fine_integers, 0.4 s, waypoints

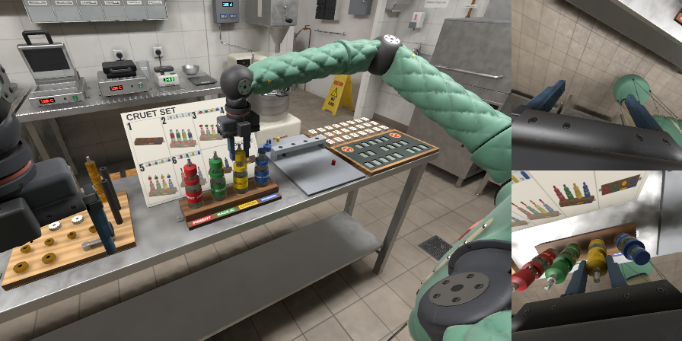R 696 191 1020, 2 0 -100, -21 -98 0, 34. L 441 646 1143, 0 0 -100, 0 -100 0, 110. Base. Camera 142 589 1402, 65 -54 -54, -64 -77 0
69614,19057,102015,-31225,3275,-292,3384,44107,64628,114331,31399,3,-59,11000,0,0,0

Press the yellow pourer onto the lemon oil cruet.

69471,19068,102148,-31245,3276,-81,2386,43945,64683,114374,31406,5,-37,11000,2,16,2
